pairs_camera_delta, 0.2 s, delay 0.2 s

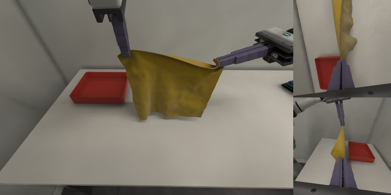R 233 -112 362, -92 24 30, 5 -71 71, 2. L -60 -133 334, 2 46 89, 1 89 -46, 2. Base. Head 0 45. Camera 1304, 0 -71 -71

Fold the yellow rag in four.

R: position x=+3 y=-33 z=+41 rotation rx=+0.2 ry=+0.7 rz=+3.7 grip=+3 | L: position x=-2 y=-29 z=+43 rotation rx=+2.7 ry=-8.9 rz=+4.6 grip=-2 | base forward=+0 left=+0 turn_left=+0.0 | head pan=-0.1 tilt=+0.0
